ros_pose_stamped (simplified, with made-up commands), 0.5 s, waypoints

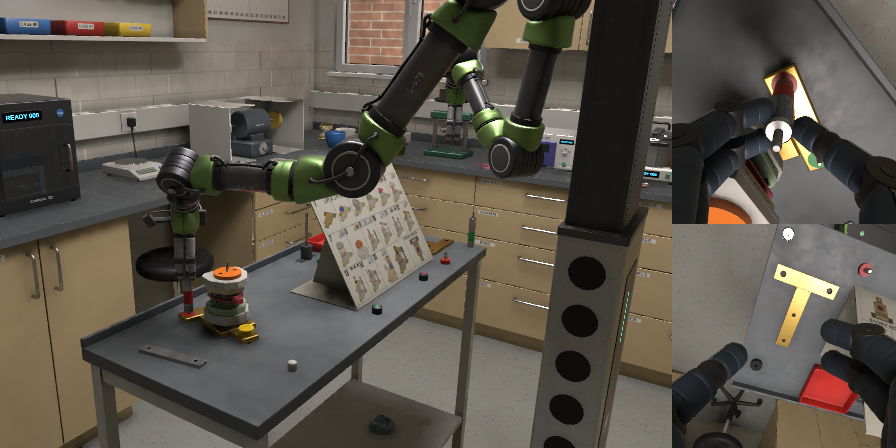R 387 -457 333, 0 0 -100, -42 91 0, 48, tips 0 -33 145, 12 32 147, -12 32 146. L 629 366 115, -1 4 -100, 66 -75 -4, 11, tips 0 14 145, 12 -15 146, -12 -14 147. Base. Camera -280 1204 590, 52 -81 -29, -84 -54 2
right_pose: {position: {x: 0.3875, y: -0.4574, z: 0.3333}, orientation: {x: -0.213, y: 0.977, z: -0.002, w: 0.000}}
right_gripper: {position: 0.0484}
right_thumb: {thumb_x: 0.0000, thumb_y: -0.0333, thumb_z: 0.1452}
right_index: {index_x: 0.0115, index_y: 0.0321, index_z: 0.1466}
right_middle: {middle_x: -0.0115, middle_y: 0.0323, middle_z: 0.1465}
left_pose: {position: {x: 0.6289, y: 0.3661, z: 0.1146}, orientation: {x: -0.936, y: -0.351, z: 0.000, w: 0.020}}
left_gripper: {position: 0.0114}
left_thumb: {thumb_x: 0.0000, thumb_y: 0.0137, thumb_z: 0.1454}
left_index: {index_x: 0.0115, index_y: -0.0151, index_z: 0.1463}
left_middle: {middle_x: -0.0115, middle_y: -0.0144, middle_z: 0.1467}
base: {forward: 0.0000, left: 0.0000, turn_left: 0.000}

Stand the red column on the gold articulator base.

right_pose: {position: {x: 0.3876, y: -0.4574, z: 0.3332}, orientation: {x: -0.213, y: 0.977, z: -0.002, w: 0.000}}
right_gripper: {position: 0.0488}
right_thumb: {thumb_x: 0.0000, thumb_y: -0.0336, thumb_z: 0.1452}
right_index: {index_x: 0.0115, index_y: 0.0323, index_z: 0.1467}
right_middle: {middle_x: -0.0115, middle_y: 0.0320, middle_z: 0.1467}
left_pose: {position: {x: 0.6284, y: 0.3662, z: 0.1117}, orientation: {x: -0.945, y: -0.326, z: -0.001, w: 0.020}}
left_gripper: {position: 0.0000}
left_thumb: {thumb_x: 0.0000, thumb_y: 0.0106, thumb_z: 0.1437}
left_index: {index_x: 0.0115, index_y: -0.0119, index_z: 0.1453}
left_middle: {middle_x: -0.0115, middle_y: -0.0115, middle_z: 0.1457}
base: {forward: -0.0002, left: -0.0002, turn_left: 0.000}
